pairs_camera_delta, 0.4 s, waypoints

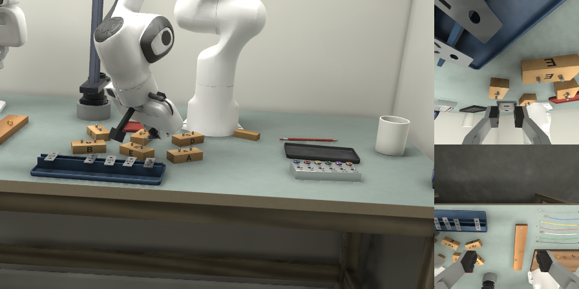R -473 -163 1037, -7 95 30, -100 -7 -3, 80. L -142 -29 1253, 28 74 61, -71 -27 65, 20. Camera 438, 7 -95 -30

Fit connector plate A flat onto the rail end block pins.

R: position x=+0 y=+0 z=+0 | L: position x=+53 y=+7 z=+31 rotation rx=-0.9 ry=+11.3 rz=+3.5 grip=-20
